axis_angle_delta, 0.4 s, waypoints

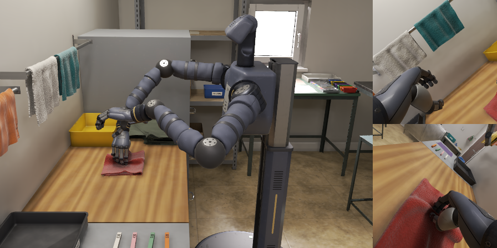R 567 -5 19, 1 4 -100, 0 100 4, 3, tips 19 44 121, 20 63 125, 4 63 125, -13 59 122, -28 59 109. L 597 191 243, 55 -14 -83, -80 20 -56, 44, tips 15 -17 124, 21 -76 125, 4 -77 126, -13 -77 122, -28 -79 109. Base. Camera 330 1514 731, -2 -94 -33, -100 2 1

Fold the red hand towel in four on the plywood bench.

right position: 0.0 -0.1 2.9; rotation: -0.87 0.44 -0.22 0.9; gripper: 0.0; thumb: 0.0 2.2 -1.1; index: -0.1 -1.9 -0.7; middle: 0.0 -0.9 -0.3; ring: 0.1 -0.2 0.0; little: 0.0 -0.1 0.0
left position: 0.1 0.0 -0.1; gripper: 4.4; thumb: 0.0 0.0 0.0; index: 0.0 0.0 0.0; middle: 0.0 0.0 0.0; ring: 0.0 0.0 0.0; little: 0.0 0.0 0.0
base: 0.0 0.0 0.0
